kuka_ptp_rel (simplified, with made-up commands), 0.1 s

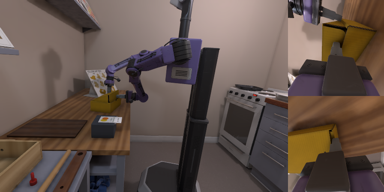R joints 93 21 54 59 -43 -69 48, 618 -164 88, 1 11 -99, 1 -99 -11, 0. L joints 73 -17 43 74 -135 -119 85, 505 -94 94, 100 3 -8, -8 -1 -100, 0. Torso joints 809. Base. Camera 109 967 377, 16 -96 -23, -98 -18 7

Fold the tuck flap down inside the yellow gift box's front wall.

L: PTP_REL {A1 -0.11, A2 0.30, A3 0.42, A4 1.09, A5 0.37, A6 -1.31, A7 0.46}
